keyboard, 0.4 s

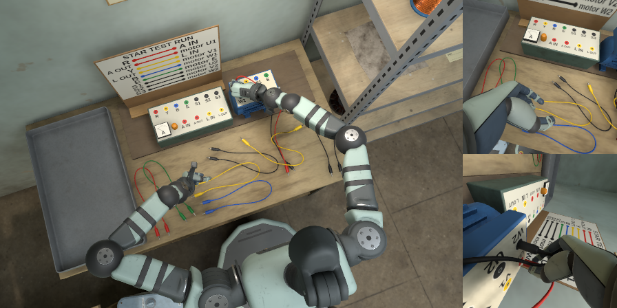R 15 1267 582, -18 63 75, -98 -5 -20, 1, tips 11 29 104, 14 47 106, 5 38 53, -9 36 47. L -98 1256 226, 74 65 18, 66 -65 -38, 17, tips 12 -19 105, 13 -60 105, 6 -37 63, -9 -34 56. Base. Camera 2268, 0 97 24, 100 0 0

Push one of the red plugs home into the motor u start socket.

R> a1 r7 w2 k2 q1 l1 x1 thumb -1 -15 6 index -3 19 8 middle 0 -1 5 ring 0 -2 5
